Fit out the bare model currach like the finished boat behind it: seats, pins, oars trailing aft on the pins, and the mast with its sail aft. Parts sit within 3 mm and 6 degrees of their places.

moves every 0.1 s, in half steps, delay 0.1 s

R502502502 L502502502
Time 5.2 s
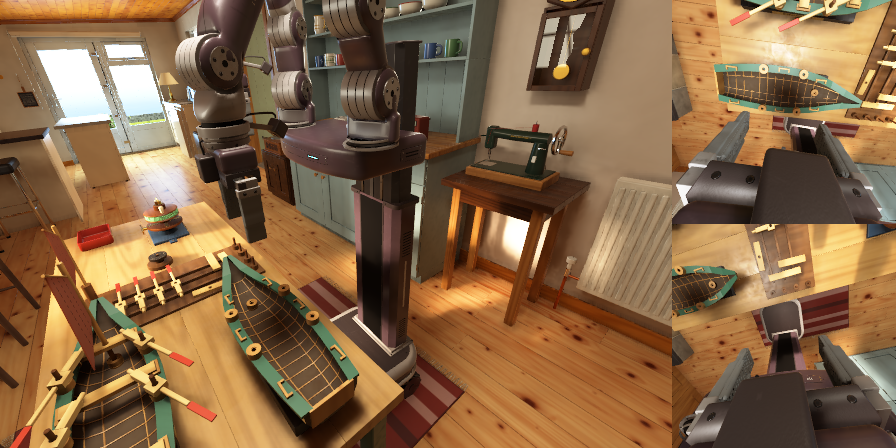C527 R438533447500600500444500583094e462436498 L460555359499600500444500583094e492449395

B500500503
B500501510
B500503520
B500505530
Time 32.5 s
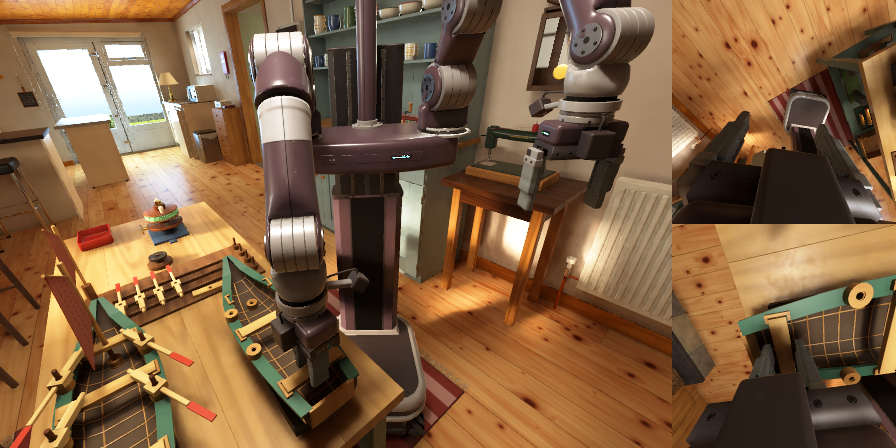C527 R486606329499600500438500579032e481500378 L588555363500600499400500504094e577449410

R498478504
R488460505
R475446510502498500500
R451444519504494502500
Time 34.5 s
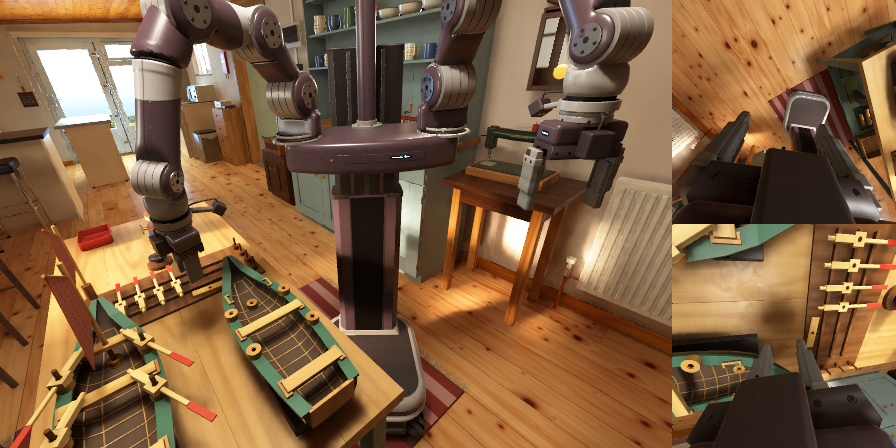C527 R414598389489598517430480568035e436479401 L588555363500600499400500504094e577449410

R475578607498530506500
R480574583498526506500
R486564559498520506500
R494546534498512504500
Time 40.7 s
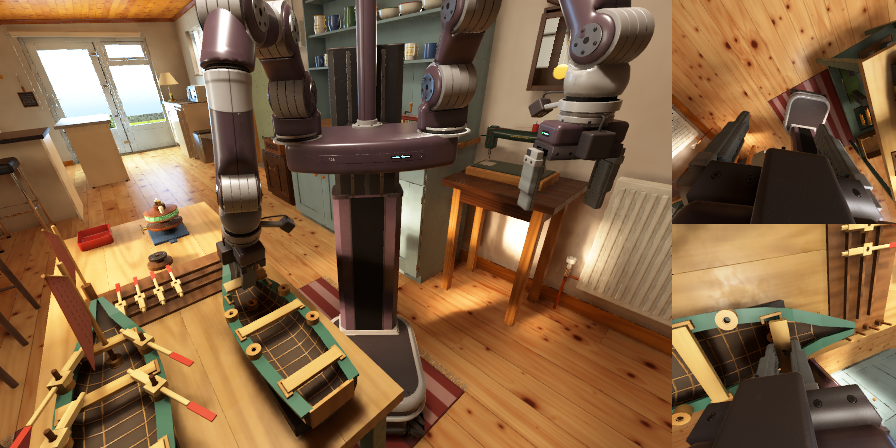C527 R447600379479595523442469575021e463482391 L588555363500600499400500504094e577449410

R500508502
hold
hold
hold
hold
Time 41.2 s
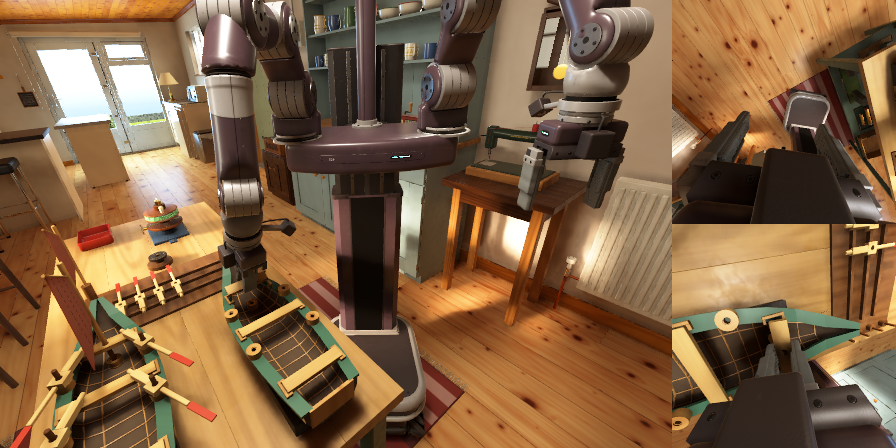C527 R447601379479595523442469575021e463482390 L588555363500600499400500504094e577449410

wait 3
R500502502494500496500
R500504500489500491500
R500506502483500487500
R500506504479500483500
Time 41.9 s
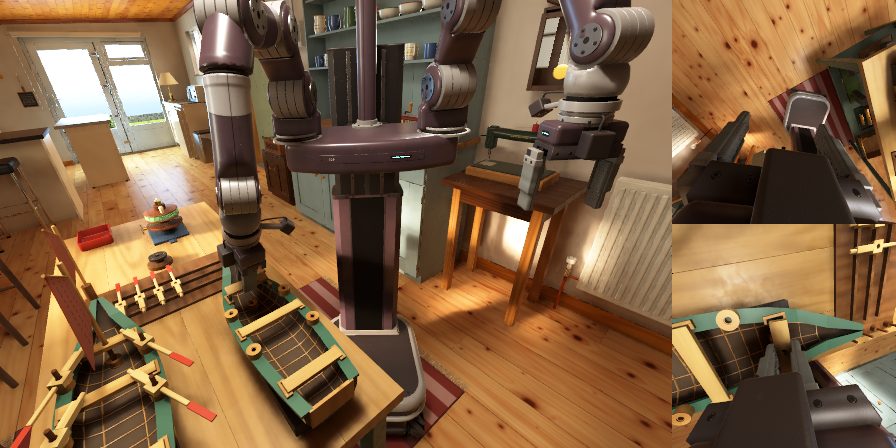C527 R447601379483597517441476577021e460481392 L588555363500600499400500504094e577449410

R500506502481500485500
R498504500485500489500
hold
hold
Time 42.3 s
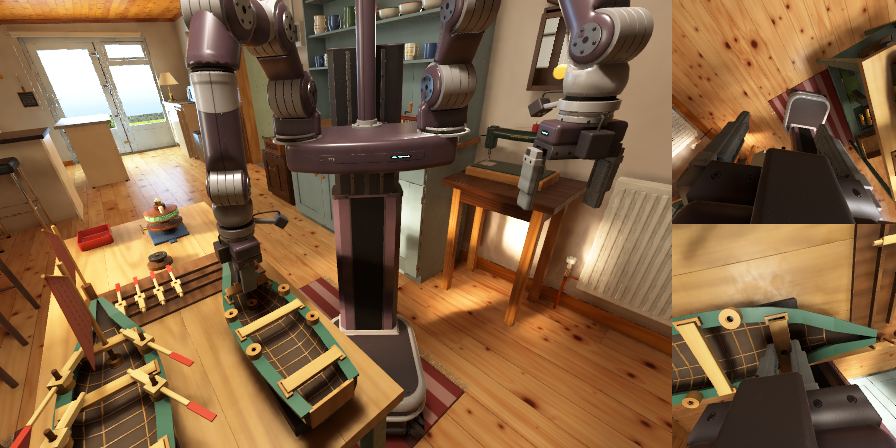C527 R446602379493600505439492579021e455479394 L588555363500600499400500504094e577449410

R502502502500500500500
hold
hold
hold
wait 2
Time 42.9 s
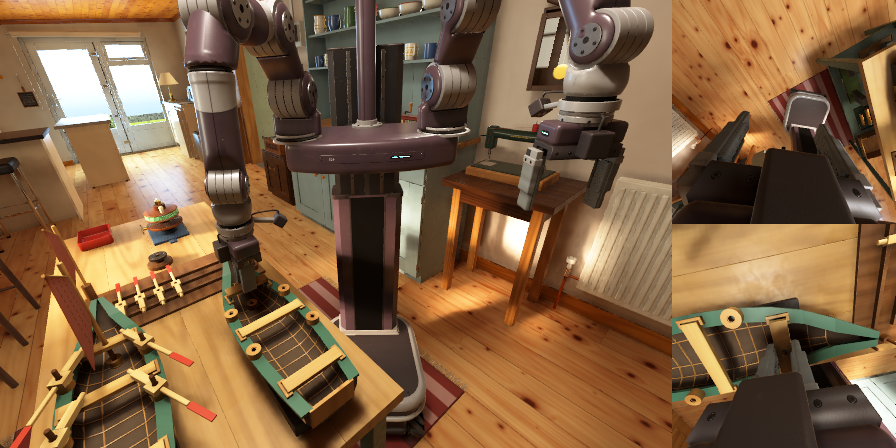C527 R447602379493600505439492579021e455479394 L588555363500600499400500504094e577449410

R498506502500500502500
R498512504
R500512504
R500512502
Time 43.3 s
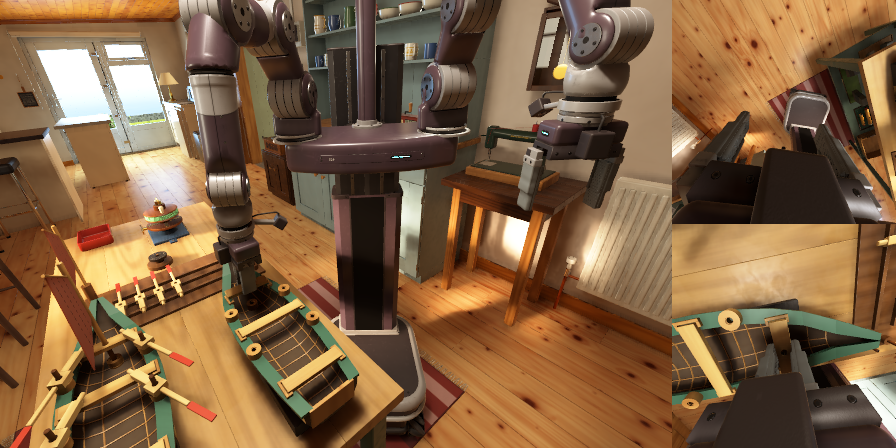C527 R446604379493600505439491579021e455480394 L588555363500600499400500504094e577449410

R504508504
R506504506
R506504502
R506506498500500496500
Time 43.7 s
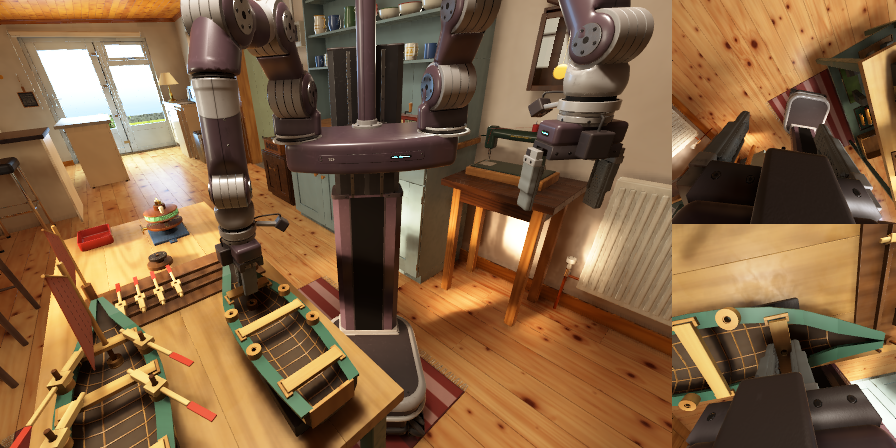C527 R447604379492600505439491578021e456481394 L588555363500600499400500504094e577449410

R506508498497500492500
R502506500491500491500
R498504498487500491500
R498504500487500491500
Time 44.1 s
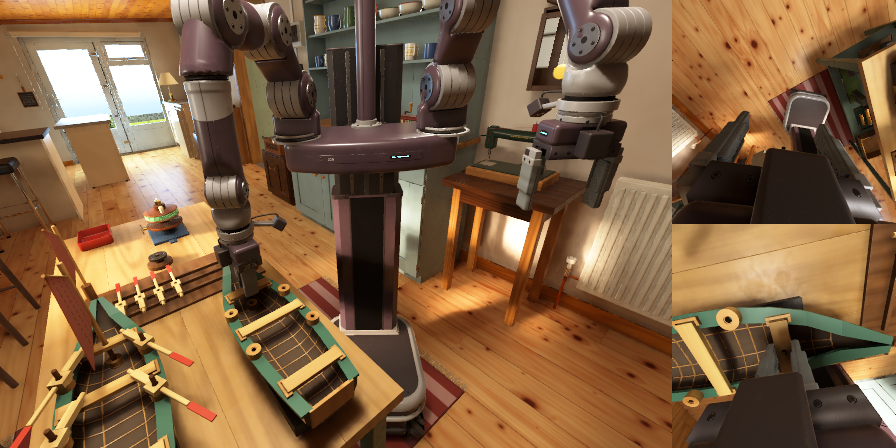C527 R447605379499600500438500579021e452480391 L588555363500600499400500504094e577449410

hold
R500506502498500496511
R500504502
hold
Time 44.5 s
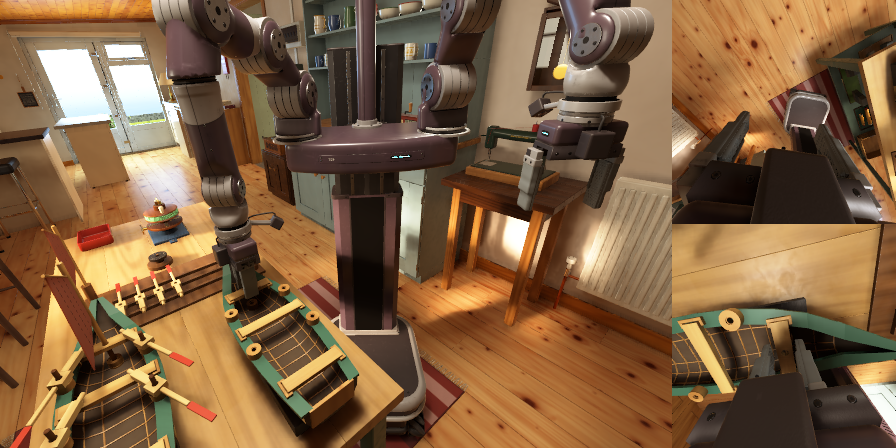C527 R447606379501600496438504579032e448480388 L588555363500600499400500504094e577449410

hold
hold
hold
hold
hold
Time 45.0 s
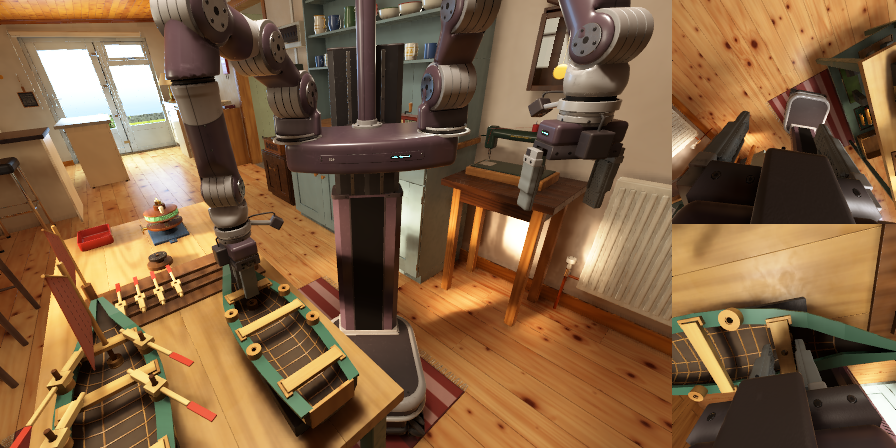C527 R447606379501600496438504579032e448480388 L588555363500600499400500504094e577449410

hold
R502502506
hold
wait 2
R500496502498500502500
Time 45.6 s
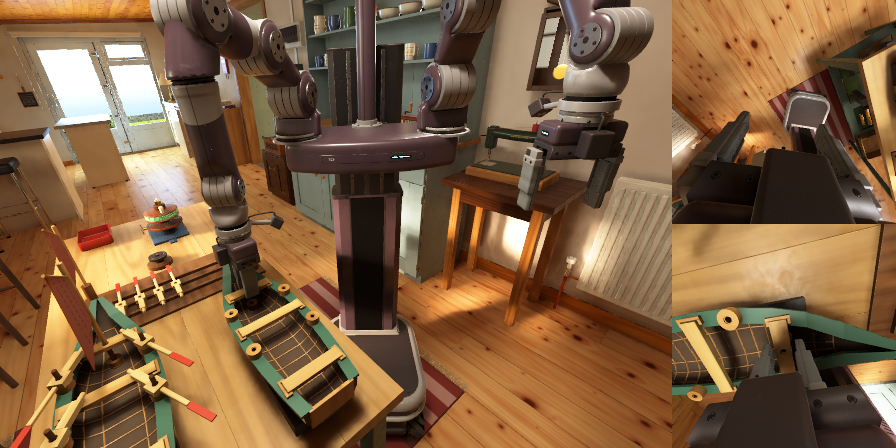C527 R447606379502600496438504579032e448480388 L588555363500600499400500504094e577449410

R500484504494500504500
R497466510491500507500
R493452520489500509495
R489440537489498507500
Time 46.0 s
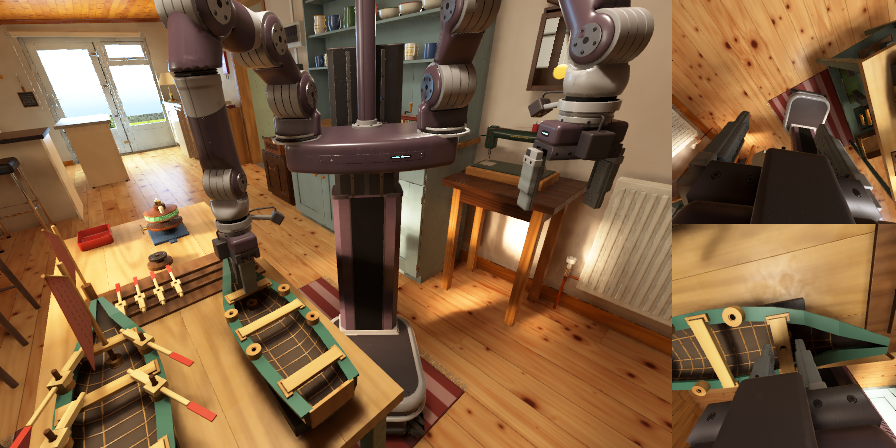C527 R446600380498600492438505578029e450473394 L588555363500600499400500504094e577449410

R484436557492496505497
R477446579500498504500e482436561 Le500498504
R471464598506500502500e472452562
R471494608512504499500e454480555
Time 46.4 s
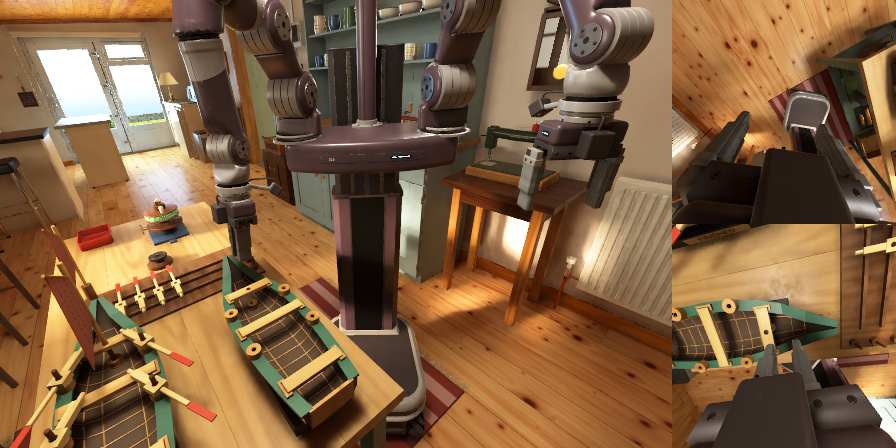C527 R442587393494599487437506577024e446461406 L588555363500600499400500504094e577449410

R472524612514508495500e437510544
R472548610515514493500e419538541 Le498496506
R473564606513518493500
R476572595508520495500
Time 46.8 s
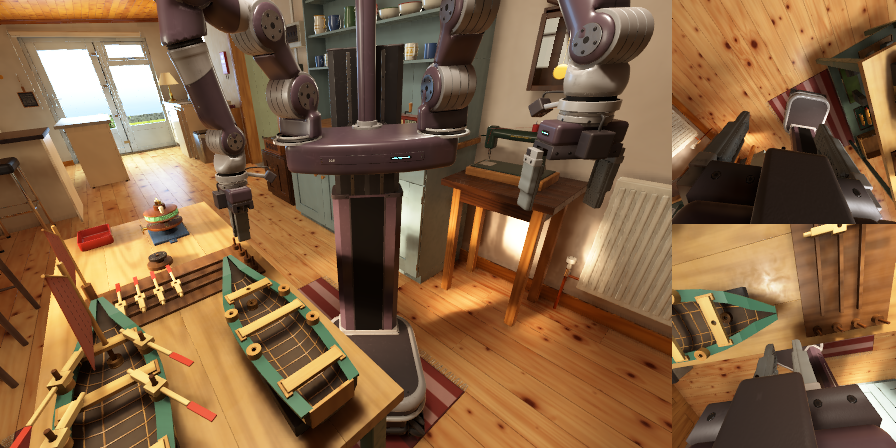C527 R435593417498600496443502582024e428470415 L588555363500600499400500504094e577449410

R481572579506518496500
R488566555504514498500
R494556534502510500500
R497540516
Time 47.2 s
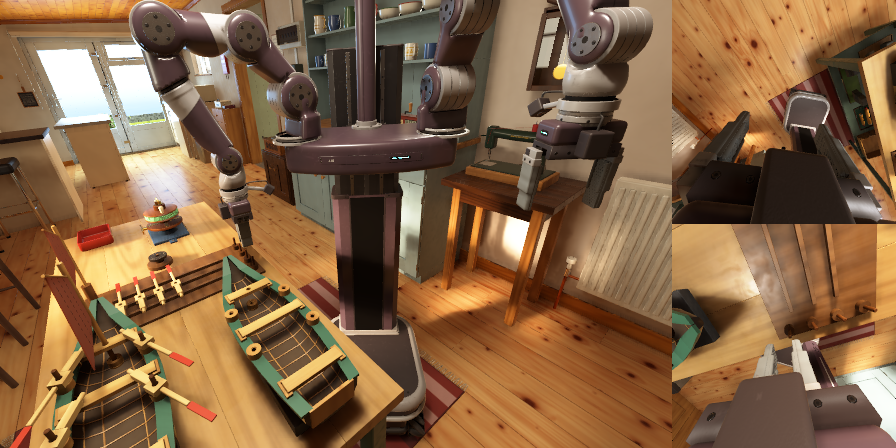C527 R431607431501600500452501588024e413486423 L588555363500600499400500504094e577449410

R500524506
R502512502
R502506502
hold
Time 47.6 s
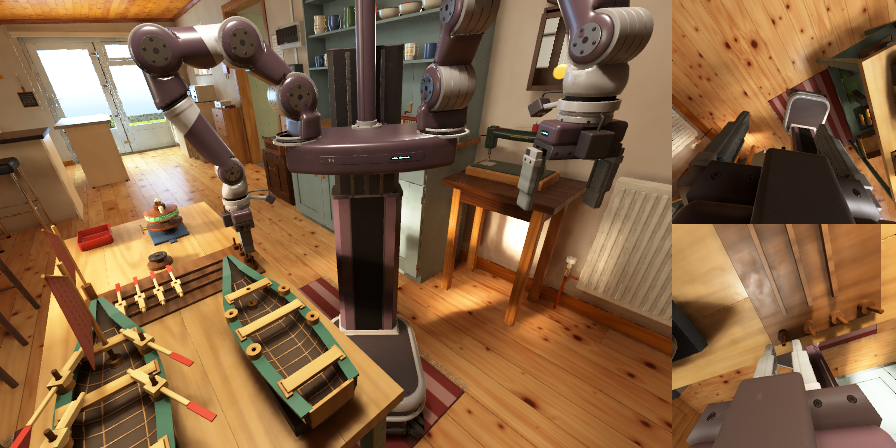C527 R431612432500600500453500588024e412489423 L588555363500600499400500504094e577449410

hold
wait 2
R500502500
hold
R502502500
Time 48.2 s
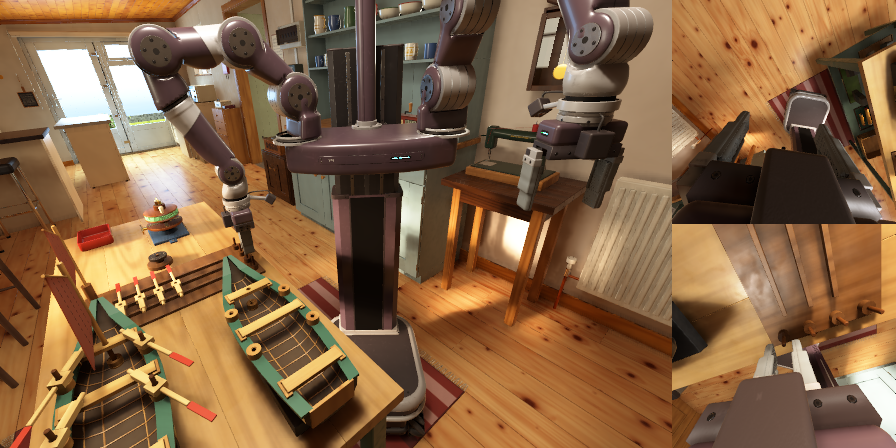C527 R431612432500600500453500589024e412489423 L588555363500600499400500504094e577449410

R502502500
hold
hold
R502510502
R502518500500502500500
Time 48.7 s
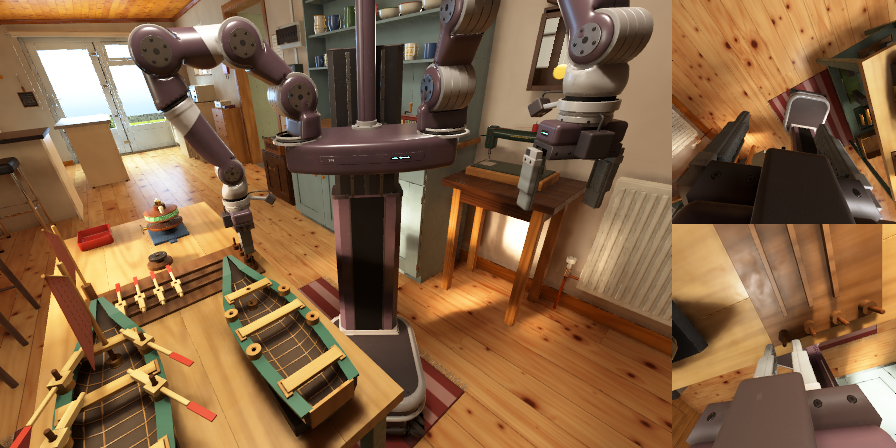C527 R431612432500600500454500589024e412490423 L588555363500600499400500504094e577449410

R500532500
R500540500
R500536502
R500524502
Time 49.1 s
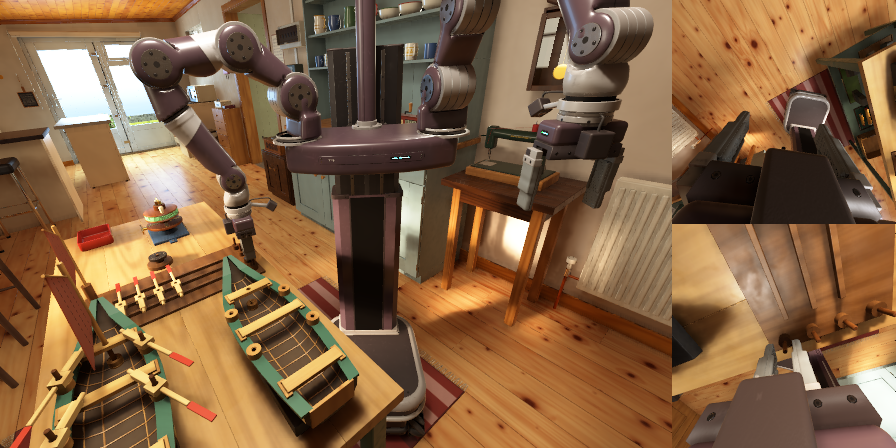C527 R431619432500600500454500589024e410498421 L588555363500600499400500504094e577449410

R502512502
hold
hold
R500502500500500500483
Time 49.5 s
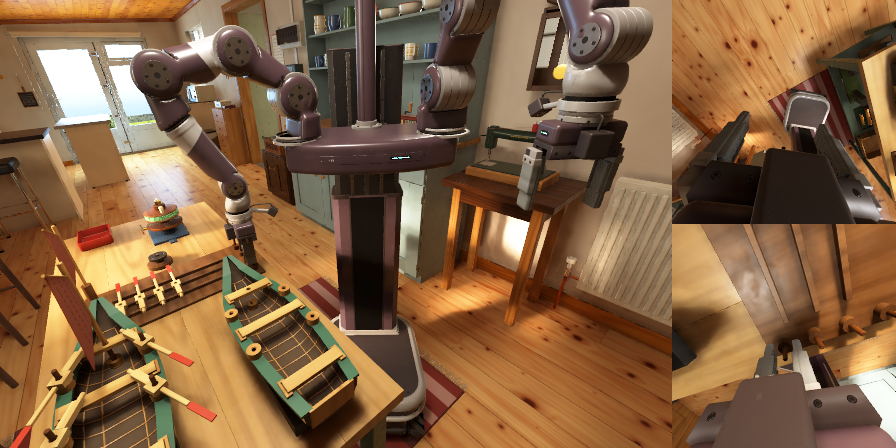C527 R431621432500600500454500589024e410499421 L588555363500600499400500504094e577449410

hold
hold
hold
hold
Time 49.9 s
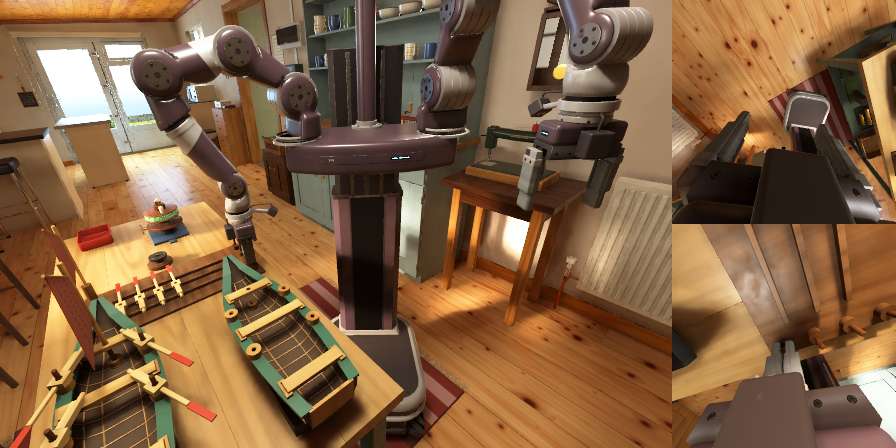C527 R431621432500600500454500589006e410499421 L588555363500600499400500504094e577449410

R502502502498500500497
hold
hold
R500502502500500500507
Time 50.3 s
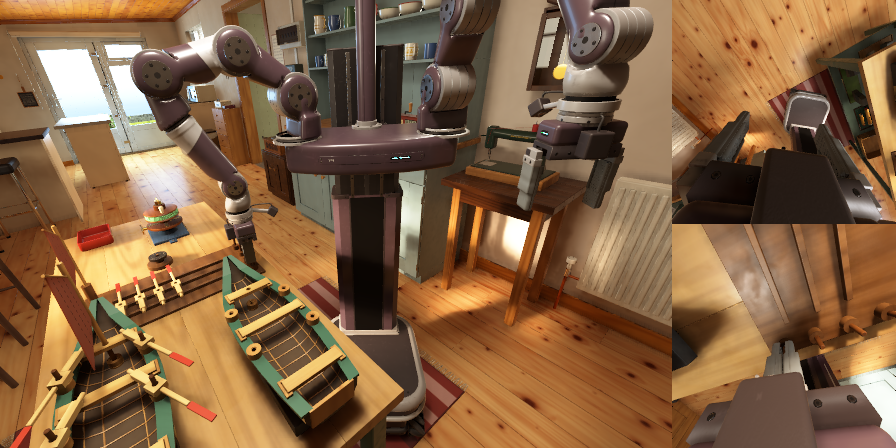C527 R431621432500600499454501589006e410499422 L588555363500600499400500504094e577449410

R500500502
R500492502
R502480502
R502460500500498500500
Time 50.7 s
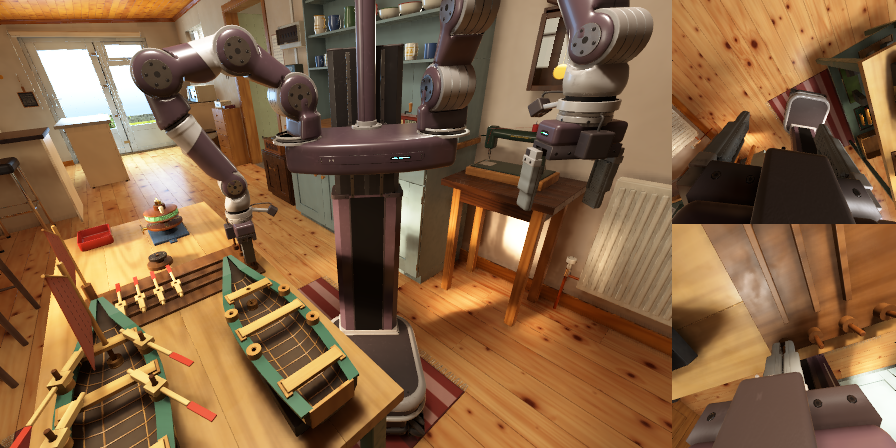C527 R431620432500600500454501589006e410497422 L588555363500600499400500504094e577449410

R504442494500496500500
R509432479500486500500
R515426459500474500500
R521424431500460500500
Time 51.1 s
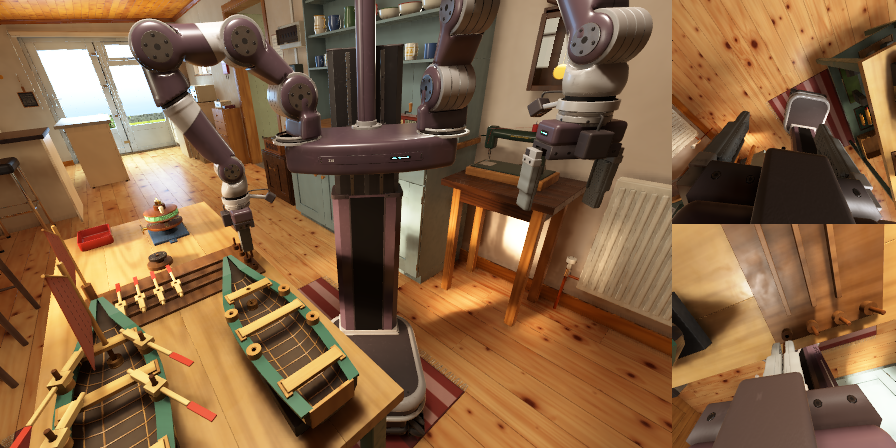C527 R432606428500600500448500585006e419480418 L588555363500600499400500504094e577449410

R526424410500450500500
R531430396500446500500
R536438388500448498500
R534454384498452498500
